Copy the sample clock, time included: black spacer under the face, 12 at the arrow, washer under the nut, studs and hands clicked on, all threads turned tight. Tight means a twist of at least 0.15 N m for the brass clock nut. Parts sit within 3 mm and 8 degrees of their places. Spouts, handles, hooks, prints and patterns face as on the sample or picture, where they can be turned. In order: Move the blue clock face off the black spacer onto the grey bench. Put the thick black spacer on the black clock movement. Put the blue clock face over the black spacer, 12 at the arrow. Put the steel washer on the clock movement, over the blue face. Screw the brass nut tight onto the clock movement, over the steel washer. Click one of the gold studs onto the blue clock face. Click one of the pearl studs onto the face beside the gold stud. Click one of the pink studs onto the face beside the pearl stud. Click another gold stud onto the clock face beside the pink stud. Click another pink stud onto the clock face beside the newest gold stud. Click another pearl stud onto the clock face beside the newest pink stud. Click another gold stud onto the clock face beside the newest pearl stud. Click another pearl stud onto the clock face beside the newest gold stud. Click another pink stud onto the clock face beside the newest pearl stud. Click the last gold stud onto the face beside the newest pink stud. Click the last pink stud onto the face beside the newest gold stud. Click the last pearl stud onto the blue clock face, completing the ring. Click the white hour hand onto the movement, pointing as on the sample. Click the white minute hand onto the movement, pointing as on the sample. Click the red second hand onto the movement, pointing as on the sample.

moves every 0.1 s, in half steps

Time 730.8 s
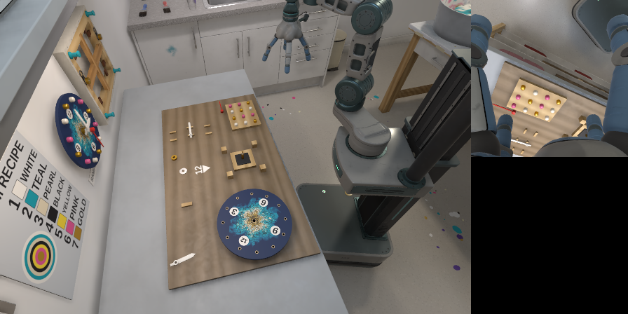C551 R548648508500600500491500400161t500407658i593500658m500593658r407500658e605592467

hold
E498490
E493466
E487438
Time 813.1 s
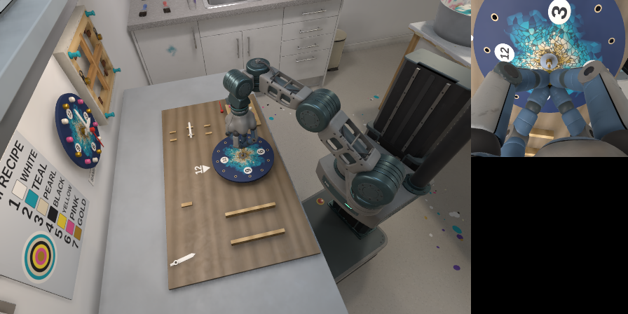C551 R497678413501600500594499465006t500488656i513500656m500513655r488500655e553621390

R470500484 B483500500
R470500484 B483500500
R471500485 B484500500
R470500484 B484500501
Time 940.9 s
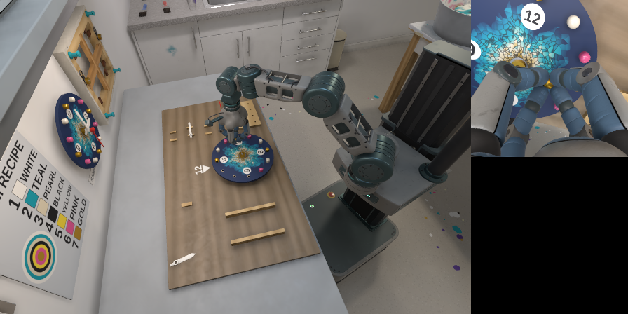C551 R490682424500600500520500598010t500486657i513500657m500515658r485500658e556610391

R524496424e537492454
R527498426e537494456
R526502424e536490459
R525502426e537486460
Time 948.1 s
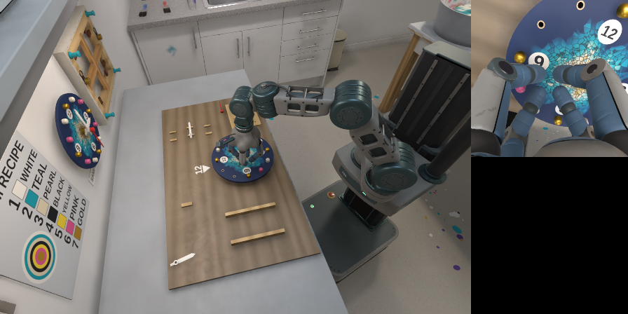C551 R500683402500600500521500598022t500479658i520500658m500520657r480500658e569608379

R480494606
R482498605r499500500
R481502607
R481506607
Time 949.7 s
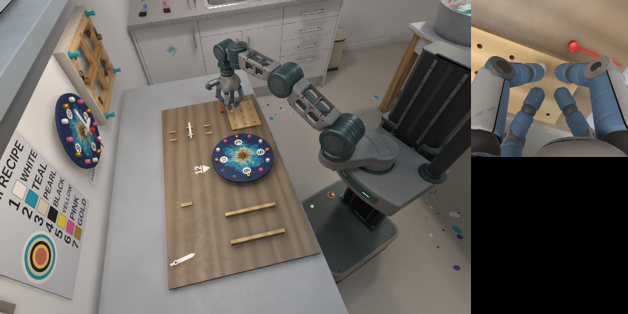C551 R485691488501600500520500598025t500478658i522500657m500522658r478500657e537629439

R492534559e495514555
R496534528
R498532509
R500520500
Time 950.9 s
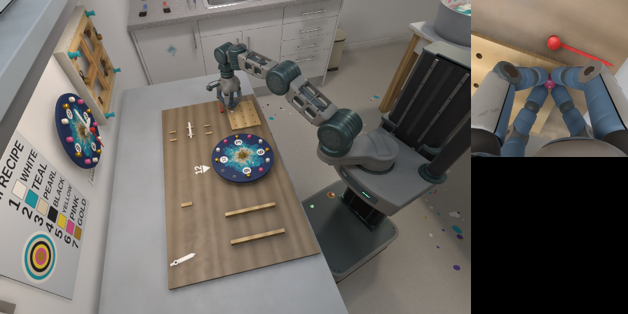C551 R484698496500600500520500598013t500485658i516500658m500516658r484500658e536632447

Rt500502498i497500498m500496498r503500498
Rt500505497i492500496m500492496r507500496
Ri492500495m500491495r508500495
Rm500492496
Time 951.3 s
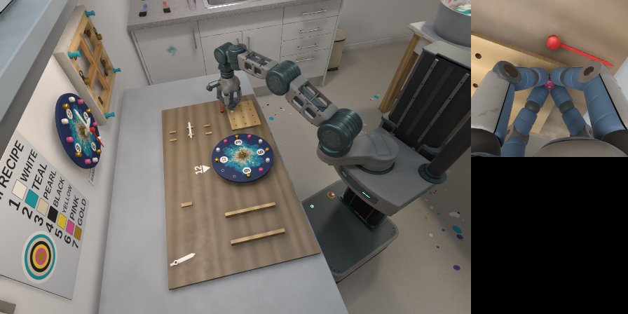C551 R484698496500600500521500598011t500485657i515500657m500515657r485500657e536632447

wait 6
R500496500
R500484500
R498468494
R500454485
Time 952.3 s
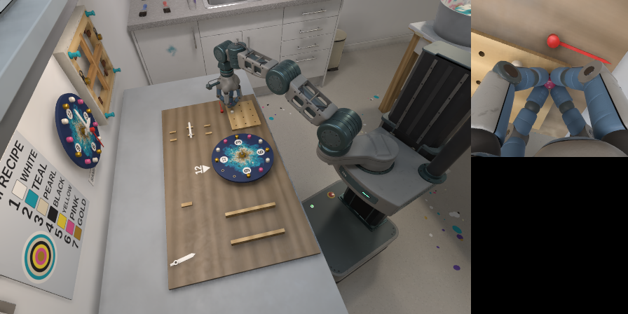C551 R483695496500600500521500598011t500485657i515500657m500515657r485500657e536631447

R502456462e510458470
R504470428e516446439
R507482400
R506488390
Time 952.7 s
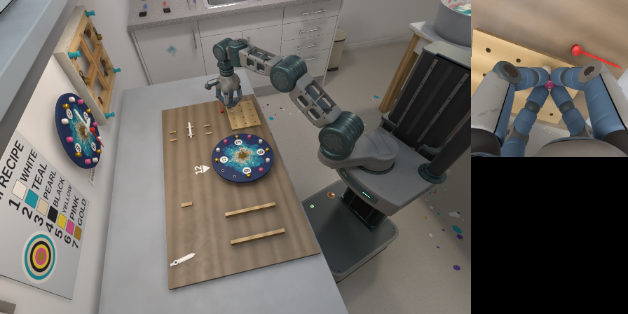C551 R484688482500600500520500598011t500485657i515500657m500515657r485500657e539621435

R505488393
R505488395
R507488392
R507488392
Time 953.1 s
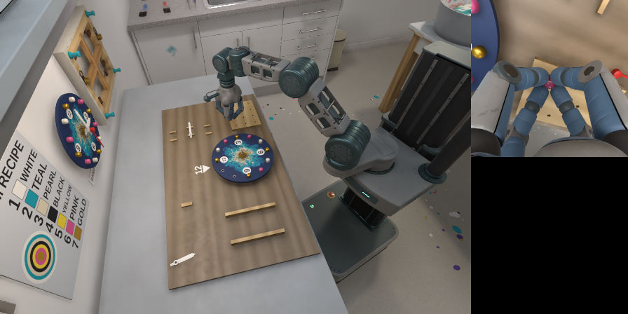C551 R485686460500600500521500598011t500485657i515500657m500515657r485500657e544613418

R505488395
R505488395
R505486393
R505486393
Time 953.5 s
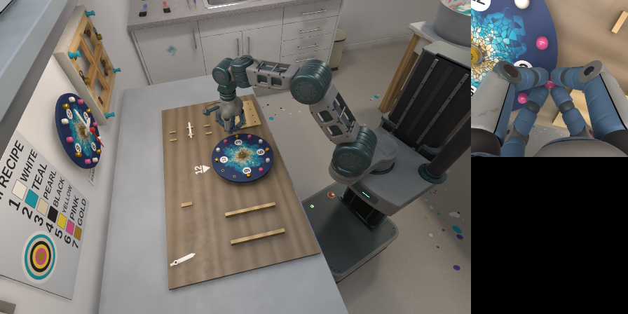C551 R486684440500600500521500598011t500485657i515500657m500515657r485500657e549608403

R505488395
R505488395
R505490393
R507498392e523496443
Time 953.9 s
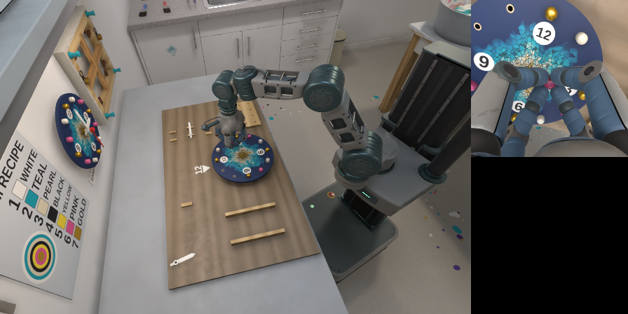C551 R488681415500600500521500598011t500485657i515500657m500515657r485500657e555604390

R505504395e520500446
R506506398
R504506413
R502504435
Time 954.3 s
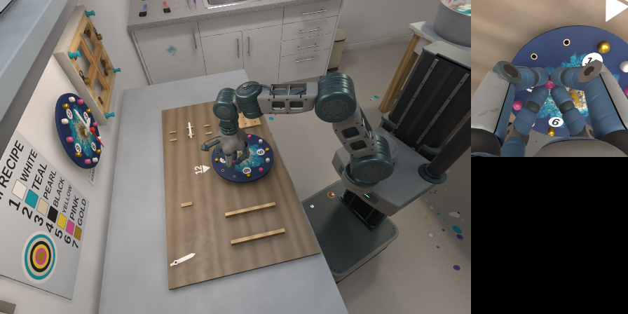C551 R489682394500600500521499598011t500485657i515500657m500515657r485500657e559604380

R501502460
R501502483
hold
hold
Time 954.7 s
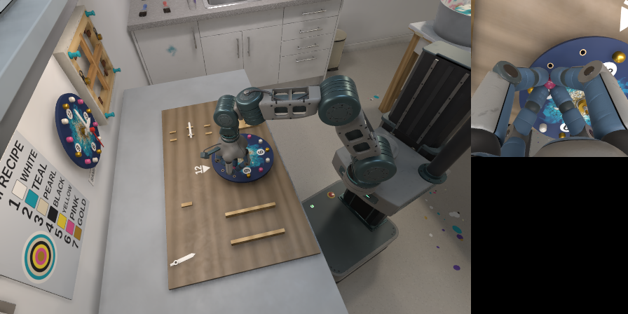C551 R489682388500600500521500598011t500485657i515500657m500515657r485500657e559604378

hold
R498514501
R498530501
R498538501
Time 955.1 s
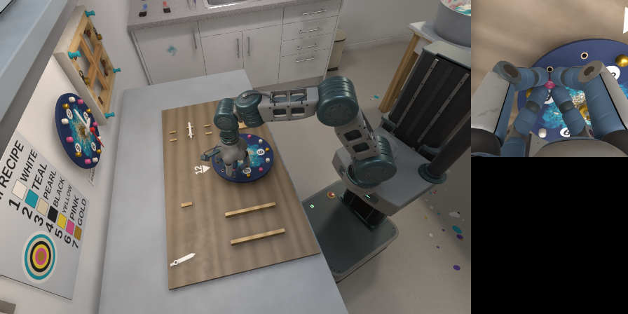C551 R489687388500600500521500598011t500485657i515500657m500515657r485500657e558605378

R498536501
R501530502
R501524502
R500512500i493499497r507499497
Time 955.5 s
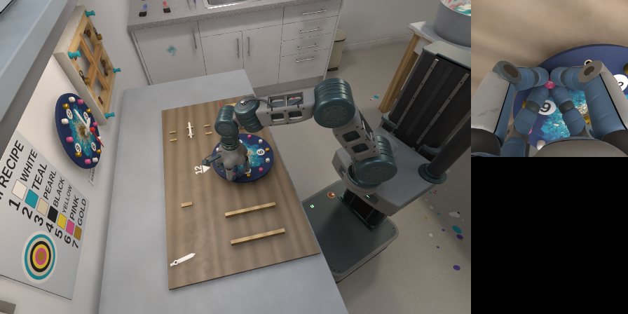C551 R489692389500600500521500598011t500485657i515500657m500515657r485500657e557606378

hold
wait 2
R501498502t500513493i481499489m500481489r518499490
R501496502t500523485i466499476m500466475r533499476
Rt500531477i456499461m500455460r544499461
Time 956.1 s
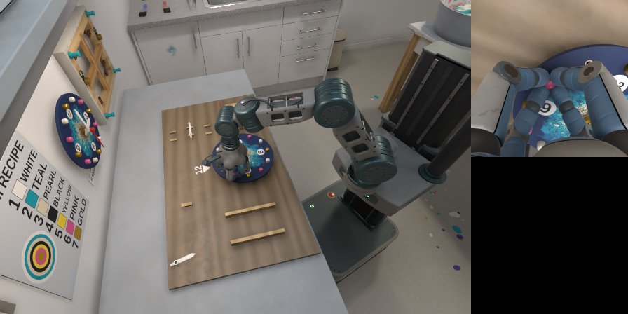C551 R489692389500600500521500598010t500486657i514500657m500515657r486500657e557606378

hold
R501508504t500526481i461499467m500460466r539499468
R502518506t500523485i465499473m500464472r535499473
R502524506t500519488i469499478m500469477r530499478
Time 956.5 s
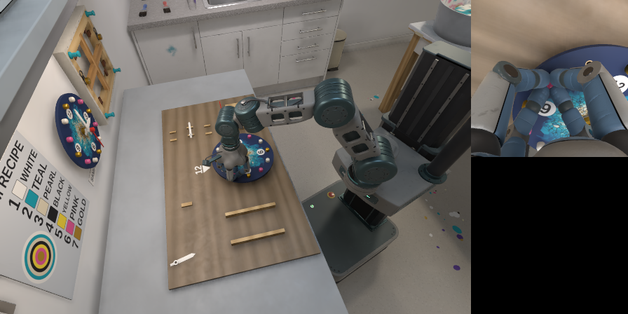C551 R489693389500600500520500598006t500488655i513500656m500513656r487500656e557606378

R502532508t500516491i474499483m500474482r526499483
R502534508t500513493i479500487m500479487r521500487
Rt500510495i484500491m500484491r516500491
Rt500508496i487500493m500487493r513500493
R502530508t500506498i490500495m500490495r510500495
hold
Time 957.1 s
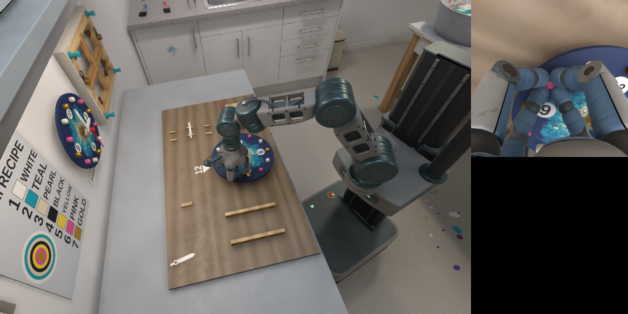C551 R489693389499600500520500598009t500486656i514500657m500514656r486500656e557606378

R502518506t500503499i495500498m500495498r505500498
R501496502t500501500i499500500m500499500r501500500
R501472510t500498500i502500500m500502500r498500500
R499450527t500496500i504500500m500504500r496500500
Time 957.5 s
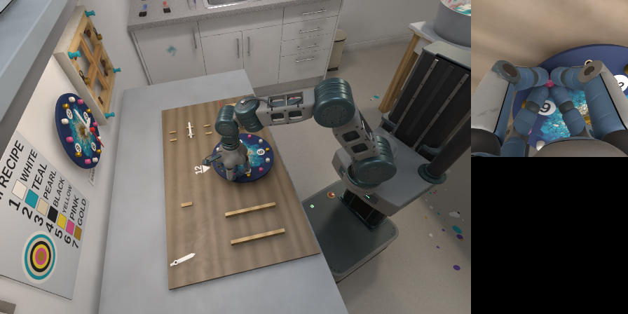C551 R489691390500600500521500598011t500485657i515500657m500514657r485500657e557606379

R498448557t500496499i505500500m500505500r495500500
R496466588500500500500t500496500i505500500m500505500r495500500
R495484607t500497501m500504501r496500501
R498492615t500497501i503500500
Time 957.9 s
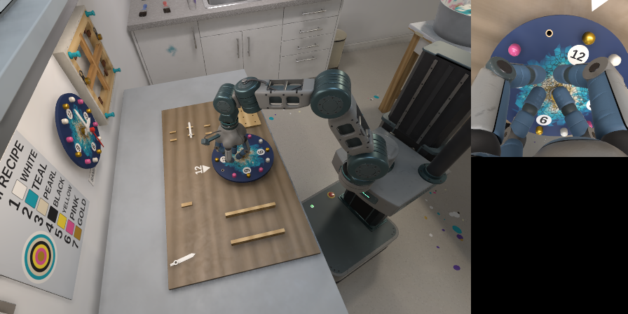C551 R488683406500600500521500598021t500480656i520500657m500520657r480500657e556604386

R496500616m500502501e478516554
R496508616
R498512615r499500500
R496514618
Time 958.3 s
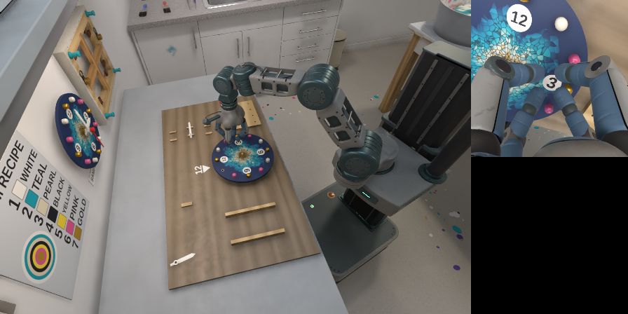C551 R488684427500600500521500598024t500478657i522500657m500521657r479500657e551607399

R496514616
R495514614
R497516613
R497518615
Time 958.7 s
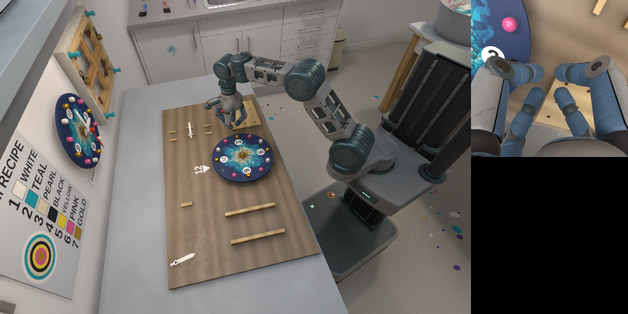C551 R487687455500600500521500598024t500478657i522500657m500521657r478500657e545612414

R497518613
R495516614
R496522603
R498530582
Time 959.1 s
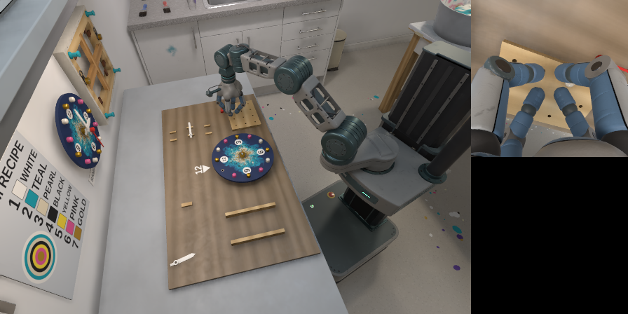C551 R486690476501600500521500598024t500478657i522500657m500522657r478500657e541619432

R498536552
R498536523
R499528504
R501514498
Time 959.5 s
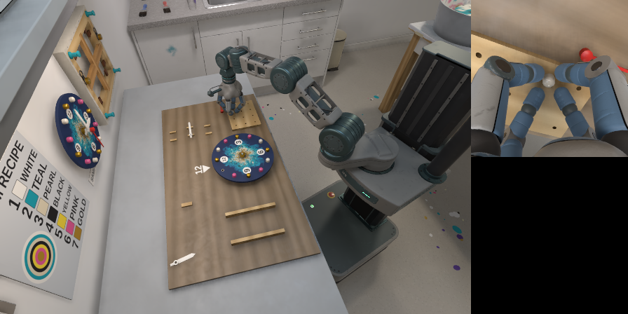C551 R486698485500600500521500598024t500478657i522500657m500522657r478500657e539624438

hold
Rm500501500
hold
Rt500504500i496500500m500496500r504500500
R499502498
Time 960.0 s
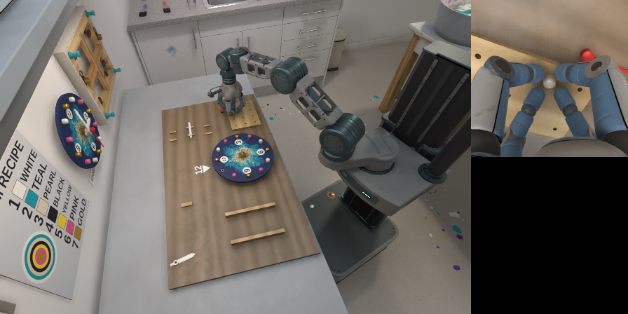C551 R486698485500600500521500598024t500478657i522500657m500522657r478500657e539624437

Rt500504500r504500500
Rt500504500i496500500m500495500r505500500
Rt500504500i496500500
Rt500504500m500495500r504500500
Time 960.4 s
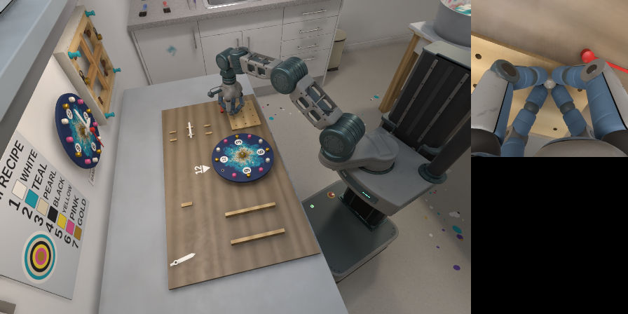C551 R486698485500600500521500598014t500484657i517500657m500516658r484500657e539624437

Rt500499500i496500500m500501500r500500501
Rt500502499i497500498m500495498r504500498
Rt500505497i493500496m500492496r508500496
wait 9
R499500498
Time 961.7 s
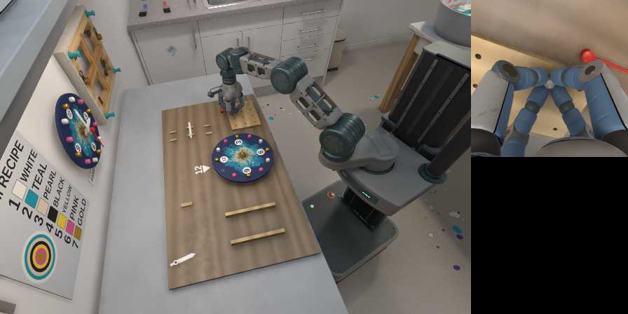C551 R486698485500600500521500598011t500485657i515500657m500515657r485500657e539624437

R499490498
R499476496
R498468480
R496468457e505486465
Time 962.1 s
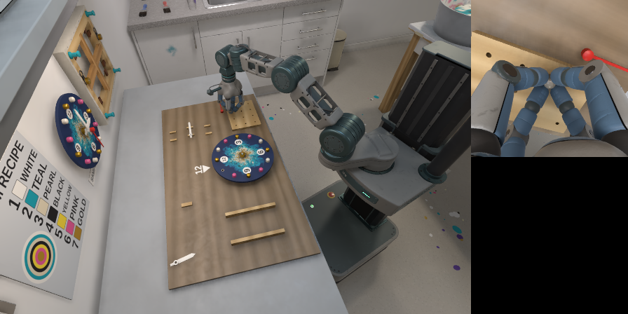C551 R486694482500600500521500598011t500485657i515500657m500515657r485500657e540622436

R494472427
R492476405
R491478395
R491478395
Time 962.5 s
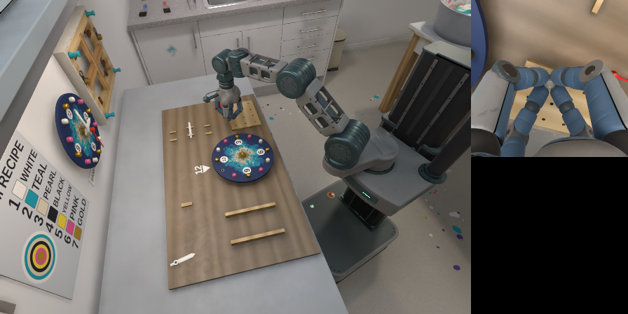C551 R484689462500600500521500598011t500485657i515500657m500515657r485500657e542616422

R491478394
R490480393
R490484391
R490486393
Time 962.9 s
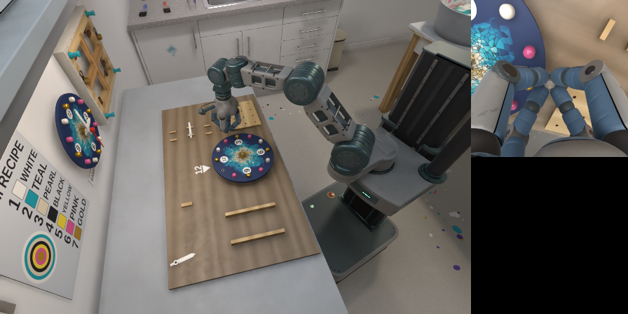C551 R482685443500600500521500598011t500485657i515500657m500515657r485500657e545611408

R490490393
R490494391
R490496391
R490496393
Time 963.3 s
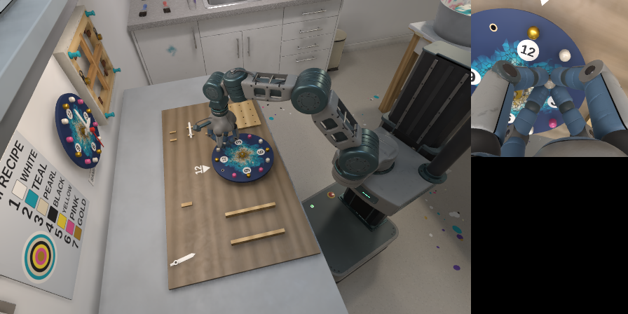C551 R480683417500600500521500598011t500485657i515500657m500515657r485500657e547609395

R491496395
R490496401
R492496421e504506462
R495496447e503508474
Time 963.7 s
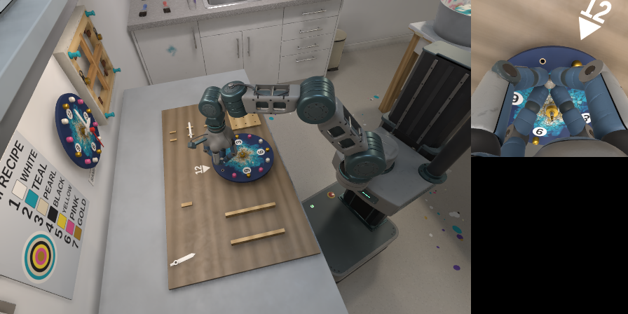C551 R478683398500600500521500598011t500485657i515500657m500515657r485500657e548609385

R499498473
hold
R500500500
hold
hold
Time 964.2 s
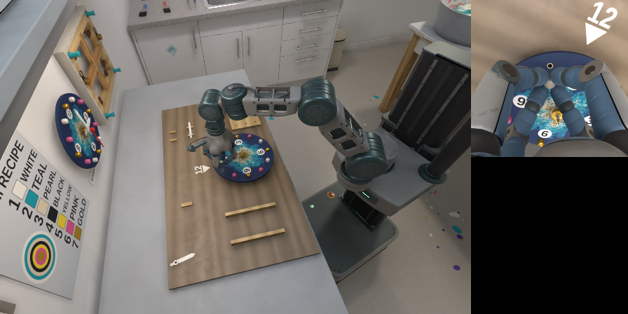C551 R478682396500600500521500598011t500485657i515500657m500515657r485500657e549609384

R499516502
R499530502
R498538501
R500536500
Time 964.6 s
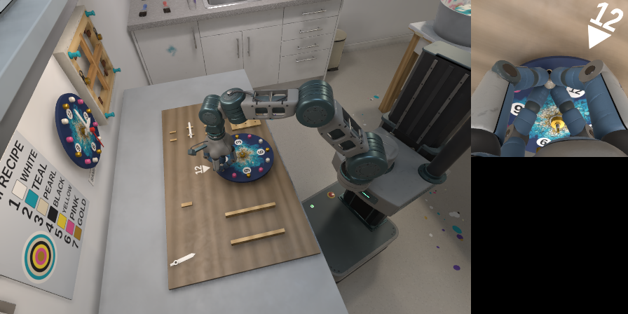C551 R477688396500600500521500598011t500485657i515500657m500515657r485500657e548610384

R500530500
R500524500
R500512500
hold
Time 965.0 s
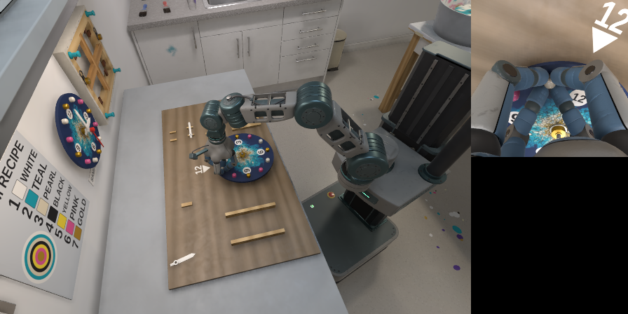C551 R478693396500600500521500598011t500485657i515500657m500515657r485500657e547612384

hold
R500498500t500506497i490500495m500488493r512500493
R500496500t500516491i475500485m500473483r527500483
Rt500527482i461500469m500460467r540500467
Rt500530478i457500463m500456461r544500461
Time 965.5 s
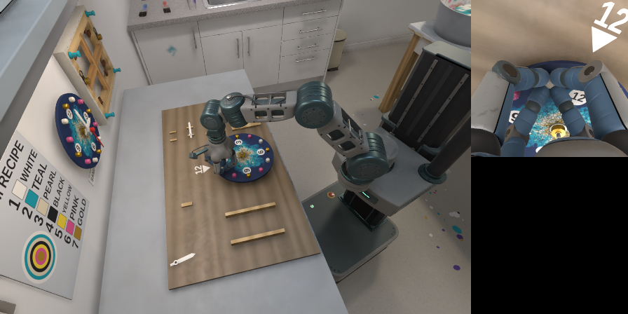C551 R478692396500600500521500598009t500486656i514500656m500514656r487500656e547611384

R502508501t500527481i460500467m500459465r541500465
R505520505t500523485i465500473m500463471r536500471
R505526505t500520488i469500477m500468476r532500476
R505534505t500516491i474500482m500472481r528500481
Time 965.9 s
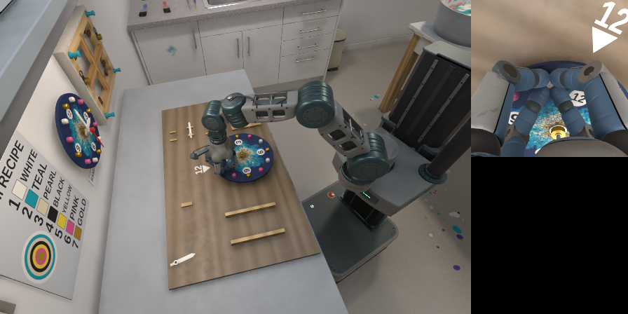C551 R478693396499600500520500598007t500487655i513500656m500513656r487500656e547611384

R505534505t500514492i478500486m500477485r522500485
Rt500511495i483500490m500482490r517500490
Rt500507497i489500494m500488494r512500494
Rt500505498i492500496m500491495r509500496
Rt500503499i495500498m500494498r505500498
hold
R503520503t500502500i497500499m500497499r503500499
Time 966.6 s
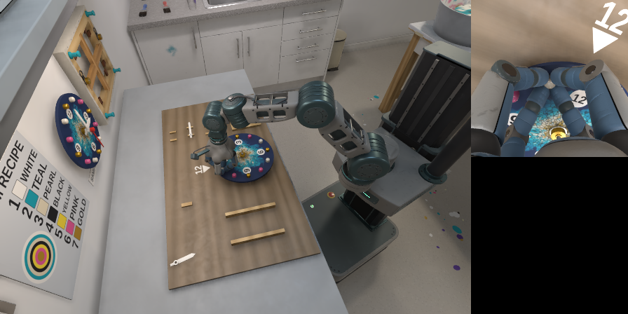C551 R478693396498600500520500598010t500485656i515500656m500514656r486500656e548611384

R501502502t500501500i499500500m500499500r501500500
R499480496t500498500i502500500m500502500r498500500
R496458487499502498500t500496500i504500500m500504500r496500500
R487456460500506500500t500495500i505500500m500506500r494500500
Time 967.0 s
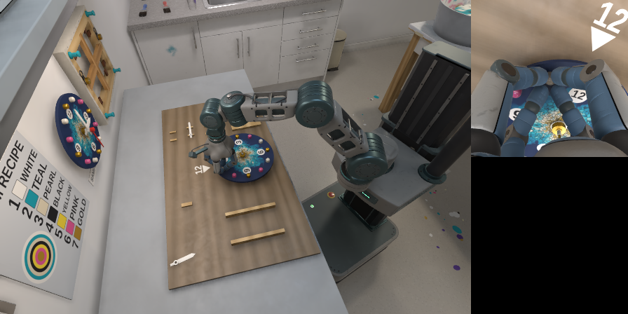C551 R478689395500600500521500598013t500484657i517500656m500516657r484500656e548611384

R476480430500512500500t500495500i505500500m500506500r494500500
R469502407500514500500t500496501i504500501r495500501
R469508401500516500500m500503501
R469508401500516500500
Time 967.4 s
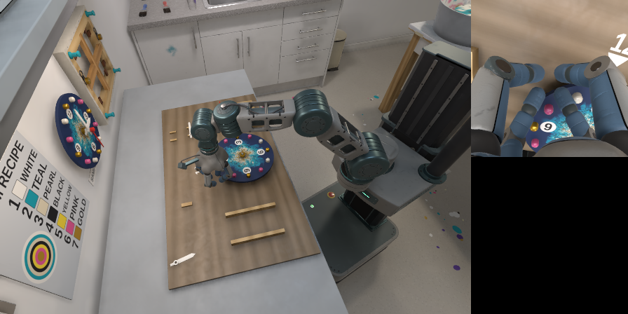C551 R472687378500600500530500595024t500478657i522500657m500521657r478500657e544614377

R468510401500516500500t500499500
R468510403498516501500i501500500r499500500
R471510406498514501500
R476508422501512502500
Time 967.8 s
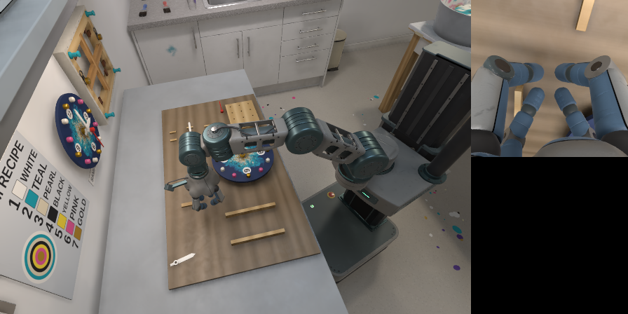C551 R466689357501600500541500591026t500477657i523500657m500523658r477500657e536622369

R481506439501508502500
R487504462498506501500
hold
hold
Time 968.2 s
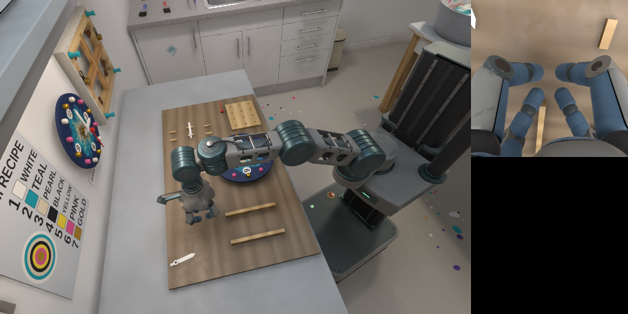C551 R463690348500600500546500589027t500477657i523500657m500523658r477500657e533628366

hold
hold
R500500500 B501500500
B509500504
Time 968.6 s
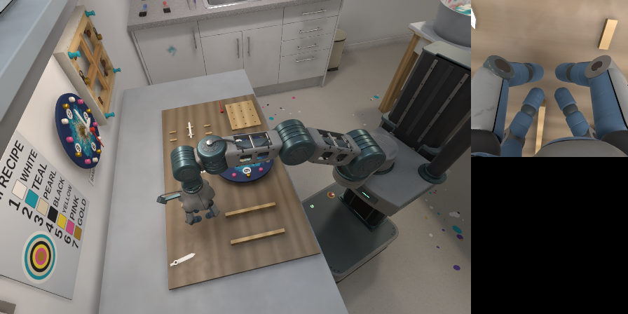C551 R463690349500600500545500589027t500477657i523500657m500523658r477500657e533628366

B523500510
B538501518
B548501523
B553501523
